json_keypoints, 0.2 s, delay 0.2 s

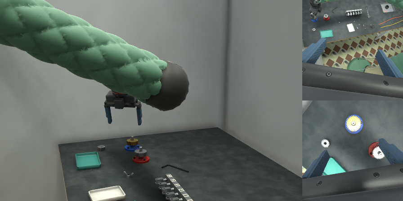R 844 -304 137, 26 3 -97, 12 -99 1, 110. L 451 8 638, 11 -67 -73, -98 -20 4, 110. Camera -383 -874 530, 91 34 -23, 35 -94 -1
{"right": {"points": [812.9, -306.9, 252.5, 835.9, -239.4, 136.2, 851.6, -368.4, 137.0]}, "left": {"points": [437.9, 89.0, 725.8, 387.3, -4.8, 640.6, 514.5, 21.3, 635.4]}}

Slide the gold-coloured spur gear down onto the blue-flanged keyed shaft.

{"done": true}
